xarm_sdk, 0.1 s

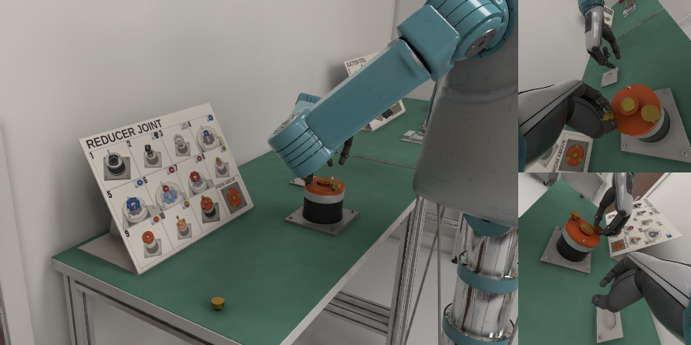R 491 -80 104, 0 0 -100, 26 97 0, 10, tips 16 29 124, 15 65 126, 7 43 74. L 441 95 118, 1 1 -100, -74 67 0, 15, tips 19 -32 124, 24 -63 125, 5 -60 124. Base. Camera -363 1022 589, 68 -64 -36, -68 -73 3
right.set_servo_cartesian([490.9, -79.8, 104.0, 180.0, -0.1, 165.2])
right.set_gripper_position(92)
right.move_thumb(15.5, 28.6, 124.2)
right.move_index(15.4, 64.7, 125.6)
right.move_middle(6.6, 43.3, 74.3)
left.set_servo_cartesian([440.6, 95.3, 117.6, 180.0, 0.5, -132.1])
left.set_gripper_position(129)
left.move_thumb(18.9, -31.9, 123.7)
left.move_index(24.3, -63.3, 125.0)
left.move_middle(5.1, -59.6, 123.8)
base.move(0.0, 0.0, 0.0)

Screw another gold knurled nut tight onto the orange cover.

right.set_servo_cartesian([490.6, -80.2, 104.2, 180.0, -0.1, 165.2])
right.set_gripper_position(94)
right.move_thumb(15.6, 28.0, 124.2)
right.move_index(15.3, 65.4, 124.7)
right.move_middle(6.6, 43.4, 74.5)
left.set_servo_cartesian([440.1, 93.1, 117.6, 180.1, 0.3, -137.0])
left.set_gripper_position(1)
left.move_thumb(19.3, -67.1, 106.6)
left.move_index(21.1, -44.9, 118.0)
left.move_middle(5.2, -46.1, 116.8)
